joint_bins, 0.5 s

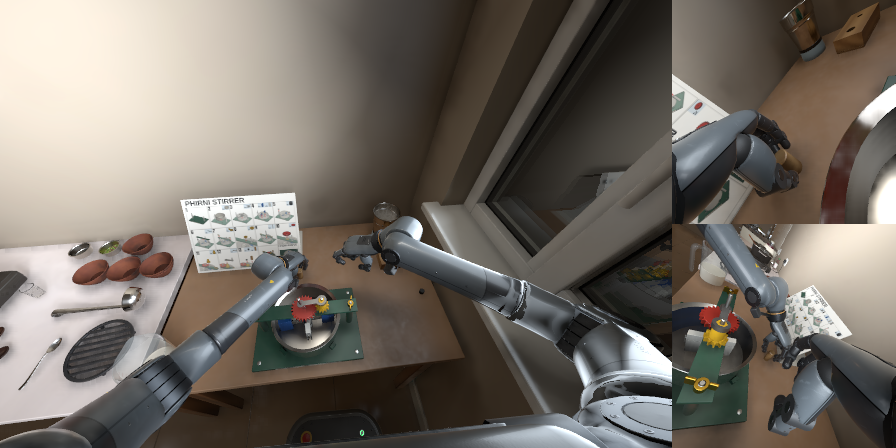R joints 27 51 -48 111 62 -47 -13, 523 -84 203, 4 8 -100, 46 88 9, 24, tips 17 18 108, 26 74 109, 6 44 75, -13 40 66. L joints 22 20 -42 69 23 -34 12, 611 103 39, 5 -4 -100, -88 46 -6, 33, tips 17 -23 124, 26 -73 124, 6 -73 124, -13 -40 66. Torso joints 803. Base. Head -4 46. Camera 131 -6 799, 69 -5 -72, -7 -100 0

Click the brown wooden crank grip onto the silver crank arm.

128 128 128 128 128 128 128 63 128 128 128 128 128 128 128 128 128 128 128 128 128 128 128 128 128 128 128 52 128 123 128 127 134 128 128 134 128 128 128 128 128 128 128 128 128 128
